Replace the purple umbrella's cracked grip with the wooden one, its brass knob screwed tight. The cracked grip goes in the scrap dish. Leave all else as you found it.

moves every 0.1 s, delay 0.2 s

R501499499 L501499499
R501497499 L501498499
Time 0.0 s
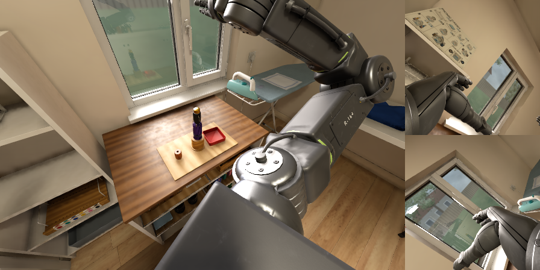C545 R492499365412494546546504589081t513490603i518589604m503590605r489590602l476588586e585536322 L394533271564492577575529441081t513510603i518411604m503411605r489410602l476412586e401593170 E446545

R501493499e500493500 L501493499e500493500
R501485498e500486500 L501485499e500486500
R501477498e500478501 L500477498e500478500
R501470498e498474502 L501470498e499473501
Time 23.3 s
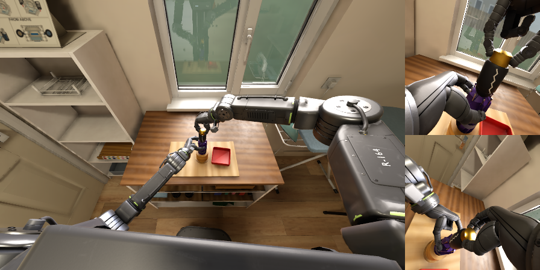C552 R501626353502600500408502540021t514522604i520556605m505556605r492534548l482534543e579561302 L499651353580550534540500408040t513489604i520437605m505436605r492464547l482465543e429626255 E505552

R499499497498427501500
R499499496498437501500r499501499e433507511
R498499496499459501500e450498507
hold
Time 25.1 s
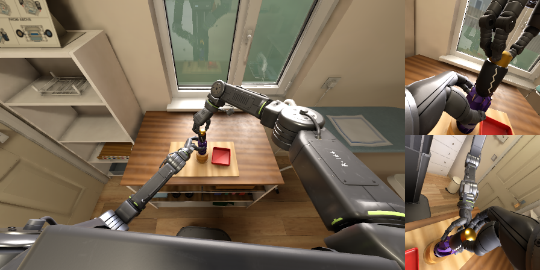C552 R501626352500600500412500453023t512521605i520556605m505556605r491536547l482535543e561568306 L499652352580550534540500408040t513489604i520437605m505436605r492464547l482465543e429626255 E505552

R501498498501565501500t501499500i500503500m500503500e540468494
R500498497501561501500t500495500i500506500m500505500r500499502l500499502
R499499497500555502500t500496500i500504500r500498505l500498505
R499499497500552502500i500502500r500500504l500499504e499472502
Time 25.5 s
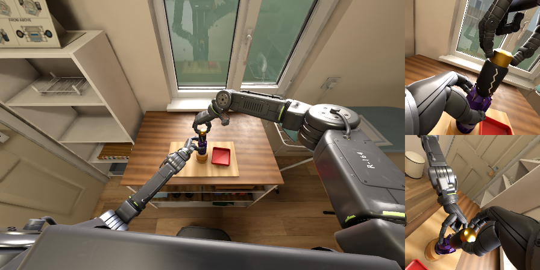C552 R501626353503600500401502515028t513519605i520560606m505559605r491536547l482535543e576563303 L499652353580550534539500408040t513489604i520437605m505436605r492464547l482465543e429626255 E505552

R499500497500555502500r500500502
R500499499501563501500m501500500r500500502l501500501
R500497501502570501500l501500501e476514507
R500497501502572501500t500501500l500500501
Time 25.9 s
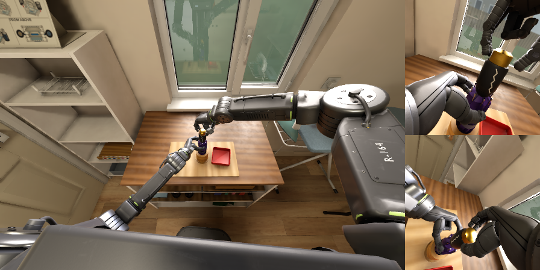C552 R501626352502600499429502570036t512515605i520563606m505563605r491535551l481533547e578552303 L499652353580550534540500408040t513489604i520437605m505436605r492464547l482465543e429626255 E505552

R499497500502555500500r500500502l500500501
Rl500500501
R501499500501512499500r500500502l500500501
R502500499l501500501
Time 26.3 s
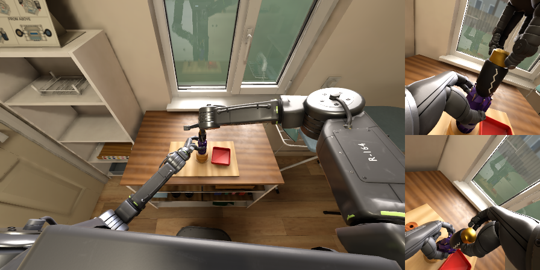C552 R501625352500600500503500600035t513516605i520563606m506563605r491534554l482533548e569557306 L499651353580550534540500408040t513489604i520437605m505436605r492464547l482465543e429626255 E505552

Lt503471493i497516496m501513496
hold
Rt500505500i500495500m500495500l500500501
R500500500i500494500
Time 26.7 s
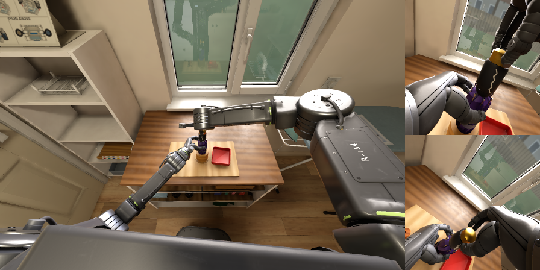C552 R501625352500600500508500600035t513516605i520563606m506563605r491534555l482533549e568557306 L499651353580550534540500408041t513489604i519436605m506436605r492464547l482465543e429626255 E505552

R500500500500499500500t500505500i500494500m500494500
R500500500500498500500t500505500i500494500m500494500
R500499499500497500500t500502499i500498499m500499499
R500499499500496500500t501508498i499496499m499497498r500500499l500500499
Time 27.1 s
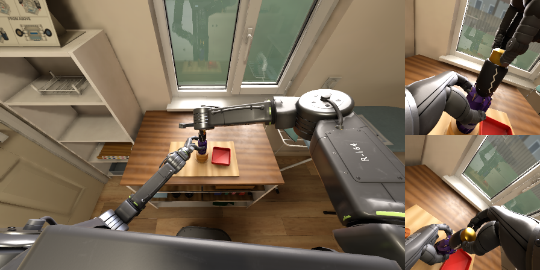C552 R501625353500600500508500600026t513520605i520558606m506559606r491534555l482533550e568557306 L499651353580550534540500408041t513490604i518436605m506436605r492464547l482465543e429626255 E505552

R500499499500494500500t501514496i499495498m499495497r500500497l501500498
R500499499500491500500t501516496i499493498m500493498
R501499499500481500500i499493498m500493498l501500498e511493498
R501499498499462500500t500510498i499495499m500495499r500500498l500500498
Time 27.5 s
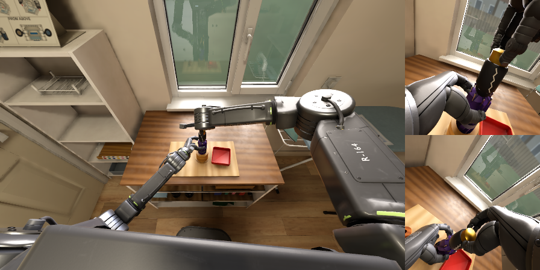C552 R500625353501600500503500600024t513521604i520557605m505557605r491534554l482533549e568557306 L499651353580550534540500408041t513490604i518436605m506436605r492464547l482465543e429626255 E505552

R501499498499447500500r500500498
R501499498499441501500t500511497r500500498l500500498e523486494
R501499498500442501500t500513497i500494499m500494498r500500498e511481497 Le502497501
R501499500500446501500t500514496i500493498m500493497r500500498l501501498 Lt502471493i499515497
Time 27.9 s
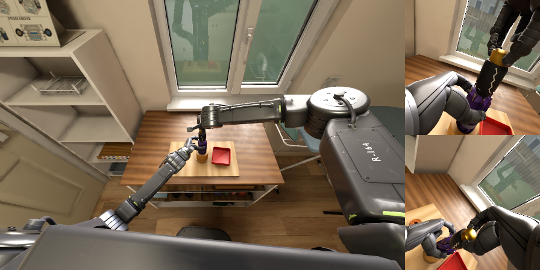C552 R500625352501600499468501595023t513522604i520556605m505557605r492534551l482533547e574555305 L499651353580550534540500408041t513490604i518436605m506436605r492464547l482465543e429626255 E505552

R500498501501449501500t499514496r500501498
R499498501500450501500r500501498l500501498
R500498500500445501500m500493498
R501498499499438501500
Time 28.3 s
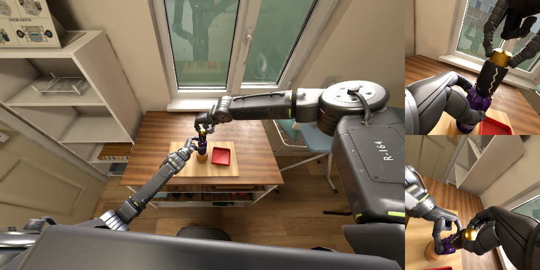C552 R501626352502600499418502557021t514522604i520555605m505557605r492534549l482534545e577551304 L499652353580550534540500408041t513489604i519436605m506436605r492464547l482465543e429626255 E505552

R500498498499432502500
R499499497499430502500r500501499l500501499e435521509
R498498496499446502500
hold
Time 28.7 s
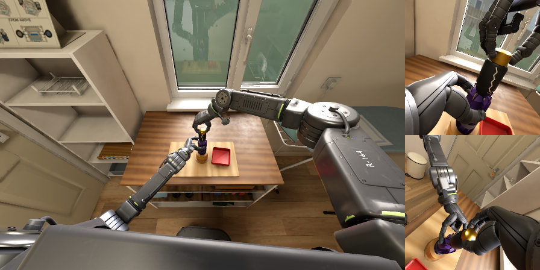C552 R501626353502600500400502493021t514522604i521555605m505557605r492535548l482534543e572565304 L499652353579550534540500408041t514489604i519436605m506436605r492464547l482465543e429626255 E505552

hold
R501498497500497499500
Rt498509497i499497499m500495498
Lt501472493i499516496m499514496
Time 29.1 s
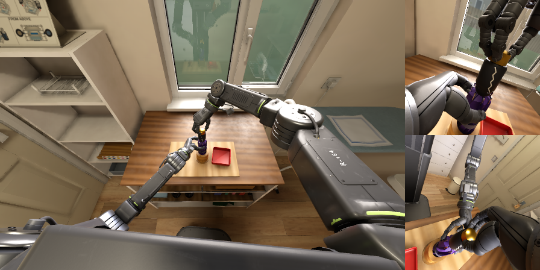C552 R500626353500600500414500449021t514522604i521555605m505557605r492536547l482535542e559567306 L499651353580550534540500408041t514489604i519436605m506436605r492464547l482465543e430626255 E505552

R501499498500502500500t498506499i499498500m500497499
R501499498500507500500t500502500i500499500m500499500
R502499498500519500500t501500500i501500500m500501500
R502499499500539500500t500499500i500501500m500502500e542494495
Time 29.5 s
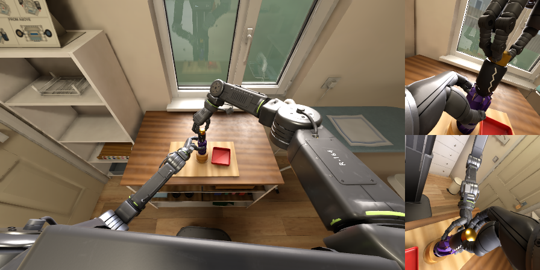C552 R500626353500600500414500449022t513521604i520556605m505557605r492536547l482535542e558567306 L499651353580550534540500408041t513489604i519436605m505436605r492464547l482465543e429626255 E505552

R502499499500557500500t500499500i500502500m500502500
R502499499501567500500t500498500i500503500m500502500e549471493
R500498498501566501500t500496500i500505500m500504500r500500501l500499502e529449497
R499498497501558502500r500499503l500499503
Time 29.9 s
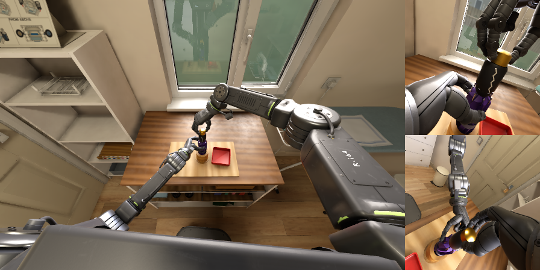C552 R501626353502600500401502483027t513519604i521558605m505559605r492536547l482535542e569565305 L499652352580550534539500408041t513489604i519436605m505436605r492464547l482465543e429626255 E505552

R499498497500548502500i499503500r500497504l501498505e488440502
R500499496500542502500r500499505l500499503e488463501
R500499496499546501500l500500503e499499500
R501499498500557501500r500500502l500500501e500523502
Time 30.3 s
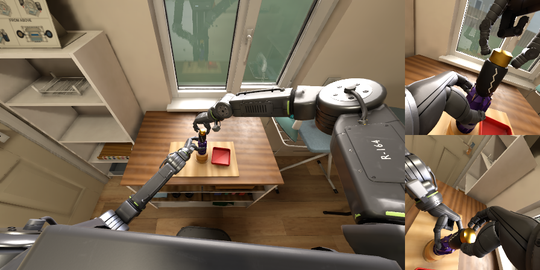C552 R501626353502600500414501550034t513516604i521563605m505563605r492534550l482534546e575548304 L499652353580550534539500408041t513489604i519436605m505436605r492464547l482465543e429626255 E505552

R501498501502567501500r500500502l500500501
R500497503503572501500l500500501e472522508
R499497501503559500500r500500502
R499498500502536500500l501499502
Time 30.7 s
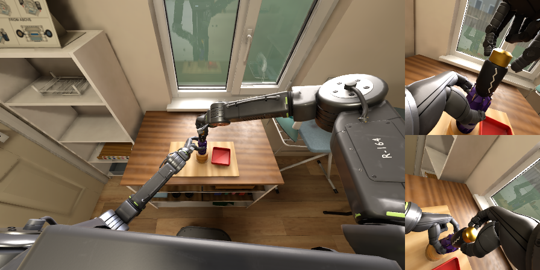C552 R501626352501600498457502590035t513515604i520563605m505563605r492534553l482534548e573549305 L499652353580550534540500408041t513489604i519436605m505436605r492464547l482465543e429626255 E505552

hold
hold
hold
hold
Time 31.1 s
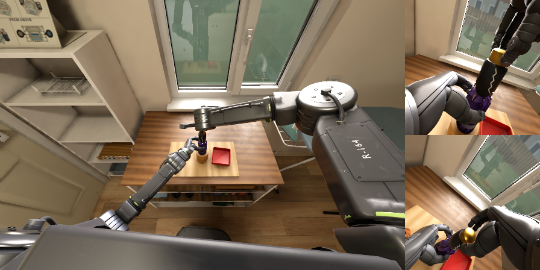C552 R501626353500600500508500600035t513515604i520563605m505563605r492534555l482533550e567553306 L499652353580550534540500408041t513489604i519436605m505436605r492464547l482465543e430626255 E505552

hold
hold
R500500499
hold
